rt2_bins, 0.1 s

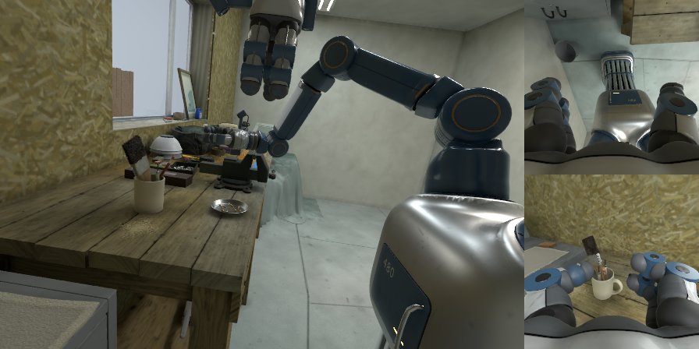R 626 -358 223, 92 39 3, 39 -92 -3, 40, tips 0 -32 108, 15 31 110, -16 31 110. L 444 59 355, 0 0 -100, 0 -100 0, 115, tips 0 72 116, 15 -71 117, -15 -71 117. Camera 422 424 325, 4 -97 -24, -99 -7 13

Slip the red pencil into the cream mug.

1 128 128 128 128 128 128 166 128 128 128 128 128 128 128 128 128 128 128 128 128 128 128 0 128 128 128 128 128 128 128 128 128
